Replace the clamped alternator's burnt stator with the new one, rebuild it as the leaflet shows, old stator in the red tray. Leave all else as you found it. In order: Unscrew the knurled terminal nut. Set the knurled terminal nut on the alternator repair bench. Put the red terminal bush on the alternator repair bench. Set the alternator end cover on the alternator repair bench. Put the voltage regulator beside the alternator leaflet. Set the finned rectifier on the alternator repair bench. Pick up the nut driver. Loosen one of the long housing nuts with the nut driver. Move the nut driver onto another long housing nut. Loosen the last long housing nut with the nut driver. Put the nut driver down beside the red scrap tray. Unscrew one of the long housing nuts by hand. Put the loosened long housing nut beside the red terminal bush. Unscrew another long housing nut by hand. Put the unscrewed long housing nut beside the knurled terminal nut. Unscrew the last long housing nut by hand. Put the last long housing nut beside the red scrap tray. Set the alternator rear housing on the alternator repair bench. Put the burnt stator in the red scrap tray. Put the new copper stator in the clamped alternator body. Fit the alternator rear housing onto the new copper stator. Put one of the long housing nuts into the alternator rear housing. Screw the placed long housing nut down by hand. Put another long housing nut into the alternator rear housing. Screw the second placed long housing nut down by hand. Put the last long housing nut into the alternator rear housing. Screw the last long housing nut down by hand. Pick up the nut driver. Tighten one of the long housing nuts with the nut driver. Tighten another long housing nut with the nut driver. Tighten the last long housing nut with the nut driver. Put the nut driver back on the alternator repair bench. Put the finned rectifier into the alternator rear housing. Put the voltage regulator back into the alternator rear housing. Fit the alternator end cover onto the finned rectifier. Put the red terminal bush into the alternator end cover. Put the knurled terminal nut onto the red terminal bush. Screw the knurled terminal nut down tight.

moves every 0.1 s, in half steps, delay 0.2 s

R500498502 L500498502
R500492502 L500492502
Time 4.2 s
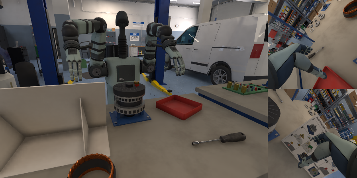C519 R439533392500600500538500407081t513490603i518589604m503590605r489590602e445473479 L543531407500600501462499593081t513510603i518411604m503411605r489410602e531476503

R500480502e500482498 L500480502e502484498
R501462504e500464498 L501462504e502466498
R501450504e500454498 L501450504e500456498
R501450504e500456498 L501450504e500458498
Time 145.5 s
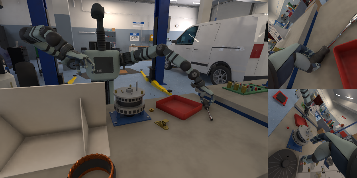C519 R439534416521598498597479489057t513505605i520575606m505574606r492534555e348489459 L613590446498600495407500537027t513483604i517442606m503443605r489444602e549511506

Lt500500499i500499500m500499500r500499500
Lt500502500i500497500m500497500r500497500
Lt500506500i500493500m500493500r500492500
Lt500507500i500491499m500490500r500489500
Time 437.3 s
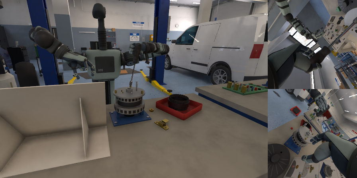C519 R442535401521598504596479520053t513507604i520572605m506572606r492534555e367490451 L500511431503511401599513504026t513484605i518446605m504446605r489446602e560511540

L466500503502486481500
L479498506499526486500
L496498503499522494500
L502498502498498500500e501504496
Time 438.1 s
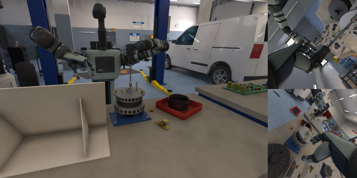C519 R443535401521598504596479520053t513507604i520572605m506572606r492534555e367490451 L494512431498510401600493498025t516484605i519446605m504446605r489447602e558505536

L504498501498536502500
L503498504498534502500
L501498504500522502500
Lt504465487m500510495r501507497
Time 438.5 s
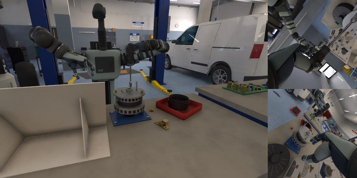C519 R442535401521598504596479520053t513507604i520572605m506572606r492534555e367490451 L494511431477511403597493476025t516484605i519445605m504446605r489447603e558507534

L496498503500504502500
hold
hold
L500498502500518502500
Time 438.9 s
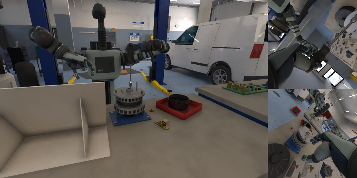C519 R442535401521598504596479520053t513507604i520572605m506572606r492534555e367490451 L494511431465510407593494464026t515483605i519445605m504445605r489446603e558507533

L503498504498532502500
L502498502498526500500
L498498502
hold
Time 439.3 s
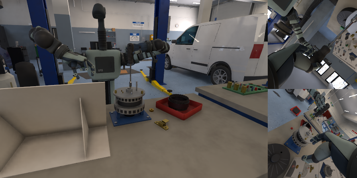C519 R442535401521598504596479520053t513507604i520572605m506572606r492534555e367490451 L494511431458510410590494457026t515483605i519445606m504445605r489446603e558508530

hold
hold
hold
L500498502500518502500
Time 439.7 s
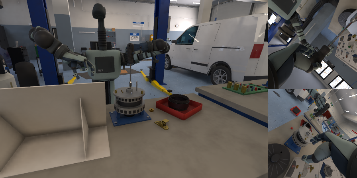C519 R442535401521598504596479520053t513507604i520572605m506572606r492534555e367490451 L494511431452510413587493451026t516483605i519445606m504445605r489446603e557508529

L500498502500530502500
L500498502500524502500
L498498502500512502500
L499498504
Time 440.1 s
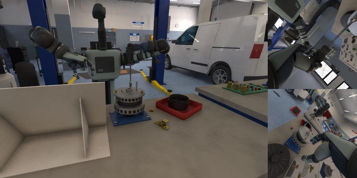C519 R442535401521598504596479520053t513507604i520572605m506572606r492534555e367490451 L494511431442510419581494441026t516483605i519445606m504445605r489446603e557508525

hold
L499498504500504502500
L500498502500518500500t504466487m500511494
L500498502500530500500
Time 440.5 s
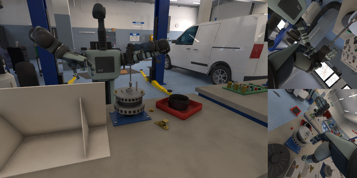C519 R442535401521598504596479520053t513507604i520572605m506572606r492534555e367490451 L494511431440510421579494439026t515483605i519445606m504445605r489446603e556509523

L500498502500524502500
hold
hold
hold
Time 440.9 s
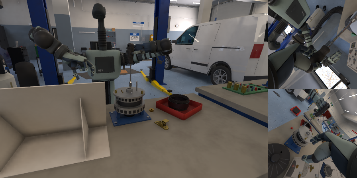C519 R442535400521598504596479520053t513507604i520572605m506572606r492534555e367490451 L494511431430510430570494429026t515483605i519445606m504445605r489446603e555510518

L498498502500518500500
L500498500500532500500
L500500500500526502500
hold
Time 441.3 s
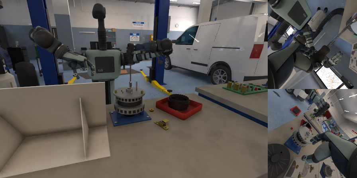C519 R442535401521598504596479520053t513507604i520572605m506572606r492534555e366490451 L494511431427510432567494426026t516483605i519445606m504445605r489446603e555511516

hold
hold
L498498502500512500500
L500500500502520500500
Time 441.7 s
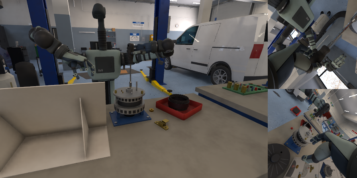C519 R442535401521598504596479520053t513507604i520572605m506572606r492534555e366490451 L494511431421509440560494420026t515483605i518445606m504445605r489446603e553514510

L500500502502516502500
L499500504500508502500
hold
hold
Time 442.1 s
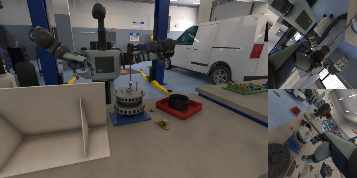C519 R442535401521598504596479520053t513507604i520572605m506572606r492534555e366490451 L494511431416510447553494415026t515483605i518445606m504445605r489446603e551516506

L498498502502518500500
L500498500502532500500
L500500500500526502500t503466488
L498500502
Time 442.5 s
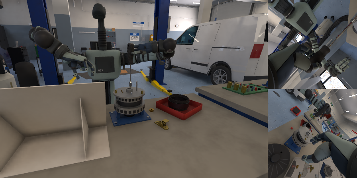C519 R442535401521598504596479520053t513507604i520572605m506572606r492534555e366490451 L494511431414510450550493413026t515483605i518445606m504445605r489446603e550517504

hold
hold
L500498502500518500500
L500500500500532500500
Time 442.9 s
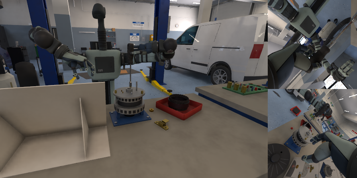C519 R442535401521598504596479520053t513507604i520572605m506572606r492534555e366490451 L494511431409509459540493409026t515483605i518445606m504445605r489446603e547521498

L498500500500526502500
hold
hold
Lt502469489m500511495r501507497
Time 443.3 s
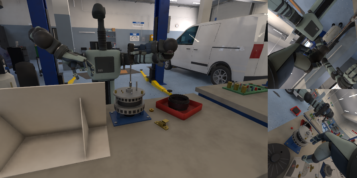C519 R442535400521598504596479520053t513507604i520572605m506572606r492534555e366490451 L494511431404509472527493404024t516482604i518445605m504446604r489447602e541523491

hold
L499498504502494500500
L499498504502484500500
L500498508500474500500
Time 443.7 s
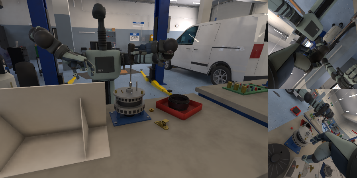C519 R442535401521598504596479520053t513507604i520572605m506572606r492534555e366490451 L494511431404509472527493404023t516482604i518446605m503446604r489447602e541523491

L498498509500466500500
L498496509500464502500
L496496509500466502500
L497496507500472502500t501467488i499518493m500509496r501505498
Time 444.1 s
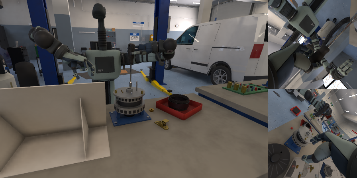C519 R442535401521598504596479520053t513507604i520572605m506572606r492534555e366490451 L494511431412510454546494411023t516482604i518446605m503447604r489447601e548520500

L499494504500480500500
L501482504500488500500
L501470504
L501460504
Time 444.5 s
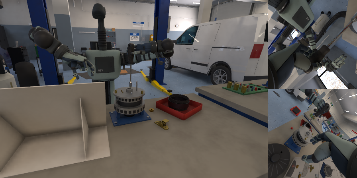C519 R442535401521598504596479520053t513507604i520572605m506572606r492534555e366490451 L493511431421510440560494420024t516483605i520447605m503447603r490448601e553514510

L499456506t498465486m501507498r500502500
L498462509
Lt497469487r500501500
L500504500504498499500t499470488i497520492m501510496r500504499
